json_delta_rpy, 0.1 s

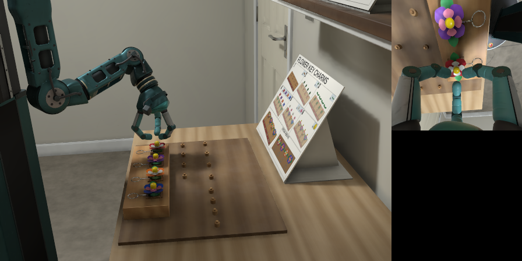R 300 177 87, 0 0 -100, -92 38 0, 24, tips 0 -21 136, 18 10 136, -17 10 136. Base. Camera 707 -1031 592, -21 91 -36, 98 21 -5

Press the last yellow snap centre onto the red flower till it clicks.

{"arm": {"position": {"x": -0.1, "y": 0.5, "z": 1.0}, "grip": 0.17, "thumb": {"thumb_x": 0.0, "thumb_y": -2.0, "thumb_z": 0.0}, "index": {"index_x": 2.7, "index_y": 1.0, "index_z": 0.1}, "middle": {"middle_x": -1.9, "middle_y": 1.4, "middle_z": 0.6}}}
